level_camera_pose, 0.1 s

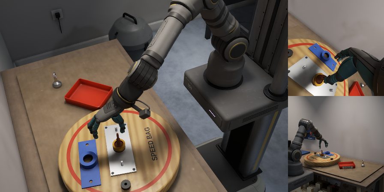R -119 727 589, -1 100 0, -98 -1 -19, 64, tips 12 1 105, 18 77 106, 4 77 105. Base. Camera 1752, -2 70 71, 100 2 0
R470682397499600500402499481064t500500500i500500500m500500500 B500500500

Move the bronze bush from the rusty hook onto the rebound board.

R476683401500600500402500481064
